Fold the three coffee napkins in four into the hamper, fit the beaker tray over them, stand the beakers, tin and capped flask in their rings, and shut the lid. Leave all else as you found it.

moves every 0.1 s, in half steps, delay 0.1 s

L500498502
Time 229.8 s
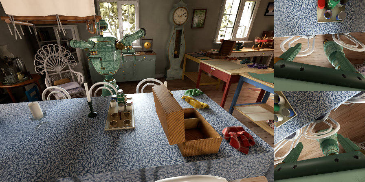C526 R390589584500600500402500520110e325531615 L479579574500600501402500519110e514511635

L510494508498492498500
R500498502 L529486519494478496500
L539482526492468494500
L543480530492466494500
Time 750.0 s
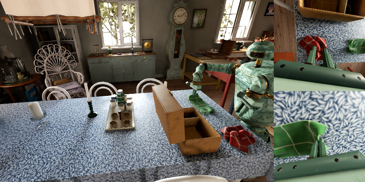C526 R639657537499600504479496598003e679599595 L645618405487598514505486599022e697593347

R505460480512500503500
R507466474512500503500
R508472466514500503500
R510476463514502501500
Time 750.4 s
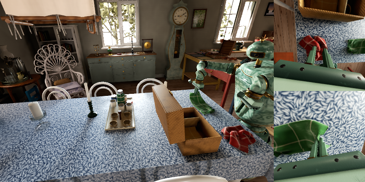C526 R640651533497599511479488597003e676593591 L645618405487598514505486599022e697593347

R510474463514500501500
R510474463512500503500
R510476461512500503500
R510482460514500503500
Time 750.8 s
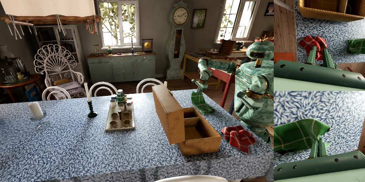C526 R642645524495598521480478595003e670584581 L645618405487598514505486599022e697593347

R508488460514500503500
R510492460514500503500e481478441
R510492460512500503500e483482439
R510492460512500503500e487478437
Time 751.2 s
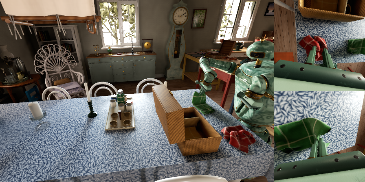C526 R644643515494595532480468593003e665578569 L645618405487598514505486599022e697593347

R510492460514500503500e489480434
R510498461512500503500e491486432
R510508461512500503500
R510510461512500503500
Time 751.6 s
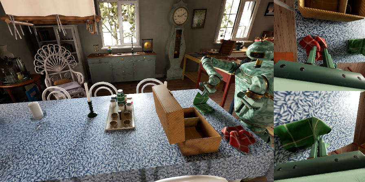C526 R646642507492591541481458589003e662574555 L645618405487598514505486599022e697593347

R510512463512500503500
R508512464510500502500
R508510466510500502500
R507506478
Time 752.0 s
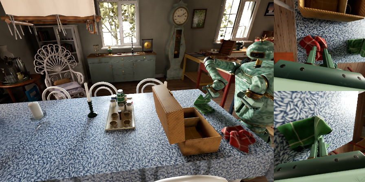C526 R648645499490587549482450585003e662573541 L645618405487598514505486599022e697593347

R504502492502498502500
hold
hold
hold
